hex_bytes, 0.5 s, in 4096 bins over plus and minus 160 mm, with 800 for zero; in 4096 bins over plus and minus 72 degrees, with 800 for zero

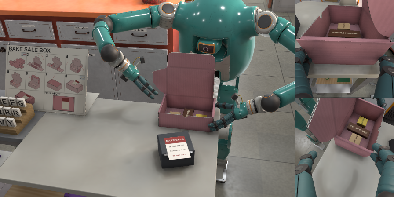R -25 706 1141, 66 75 3, 21 -14 -97, 120, tips 0 -71 146, 12 66 147, -12 66 147. L 243 808 1060, -89 41 23, 25 0 97, 126, tips 0 80 142, 12 -79 143, -12 -78 144. Base. Camera 1600, -3 55 83, 100 5 0

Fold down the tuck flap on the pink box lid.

9EB7BE5FA86B73F4D85898008B8803800704803800710803800800800800800800000800800800800800800800800800800800800
